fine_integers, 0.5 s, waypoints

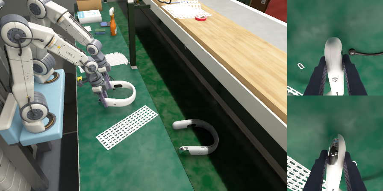R 590 -117 60, 20 1 -98, 33 94 7, 27. L 628 25 60, 21 -9 -97, 15 99 -6, 27. Camera 576 -911 766, 20 73 -65, 96 -26 0
58973,-11734,5986,5069,29046,603,2710,62792,2536,6050,2101,29189,-1075,2696

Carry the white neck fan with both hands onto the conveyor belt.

67973,-10931,5970,3833,29263,785,0,70437,3615,6077,826,29176,-1129,0
